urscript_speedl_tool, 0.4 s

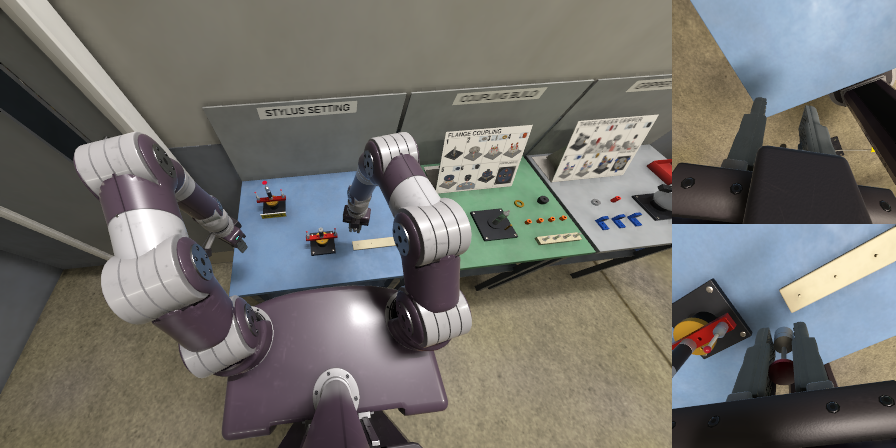R 76 782 435, 1 100 0, 98 -1 -18, 20. L -340 713 328, 0 100 1, 88 1 -47, 34. Base. Camera 1794, 0 86 50, 100 0 0

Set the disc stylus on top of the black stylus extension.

speedl(in_tool([-0.040, -0.160, -0.040, 0.00, 0.01, -0.68]), a=5) # right
rq_move(254) # right
speedl(in_tool([0.000, 0.000, 0.000, 0.00, 0.00, 0.00]), a=5) # left
rq_move(163) # left
set_base([0.000, 0.000, 0.000])
